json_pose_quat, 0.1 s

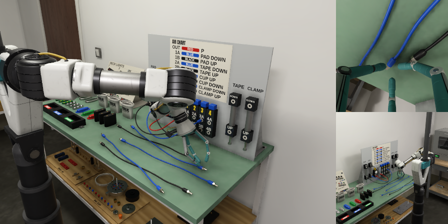R 568 -390 36, 14 -47 -87, 99 14 8, 31, tips 0 -22 200, 19 10 199, -19 11 200. Base. Camera -223 -933 668, 67 63 -38, 69 -72 1
{"arm": {"position": [0.568, -0.390, 0.036], "rotation": [0.216, 0.641, 0.725, -0.132], "gripper": 0.031, "thumb": [0.000, -0.022, 0.200], "index": [0.019, 0.010, 0.199], "middle": [-0.019, 0.011, 0.200]}, "base": [0.000, 0.000, 0.000]}

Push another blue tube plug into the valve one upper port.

{"arm": {"position": [0.568, -0.391, 0.020], "rotation": [0.215, 0.642, 0.724, -0.132], "thumb": [0.000, -0.021, 0.200], "index": [0.018, 0.010, 0.200]}}
